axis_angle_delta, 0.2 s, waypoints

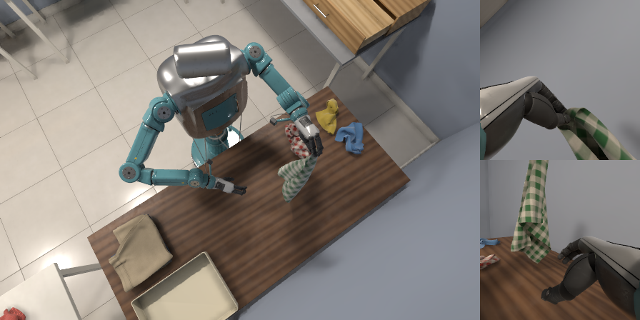R 463 -126 222, 13 62 -77, 91 23 34, 70, tips 15 4 124, 21 89 125, 4 89 126. L 596 118 601, 79 -9 -61, -60 7 -79, 0, tips 14 -34 125, 17 -47 124, 5 -48 126. Base. Camera 681 -272 1487, -24 17 -96, 57 82 0

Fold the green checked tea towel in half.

right position: 0.0 0.0 0.0; gripper: 7.0; thumb: 0.0 0.1 0.0; index: 0.0 0.0 0.0; middle: 0.0 0.0 0.0
left position: -1.8 -0.9 4.5; rotation: -0.08 -0.93 -0.35 4.3; thumb: 0.3 -2.3 -0.8; index: 0.2 1.2 -0.5; middle: 0.0 0.8 -0.4
base: 0.0 0.0 0.0
